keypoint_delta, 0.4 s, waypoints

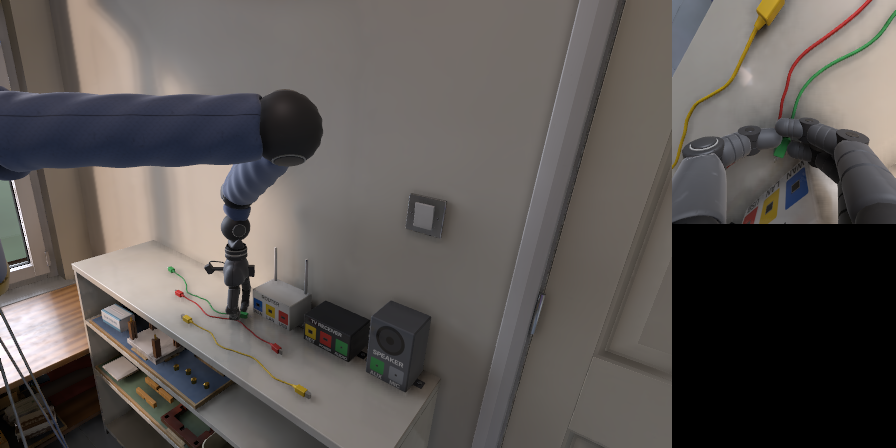R -247 637 952, 0 100 -6, -3 6 100, 0, tips 0 -14 159, 15 -1 157, -15 15 161. Camera 652, 2 34 94, 100 -6 0

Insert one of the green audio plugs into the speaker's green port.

R474495545503499490508501499t500511493i500497498m500486493
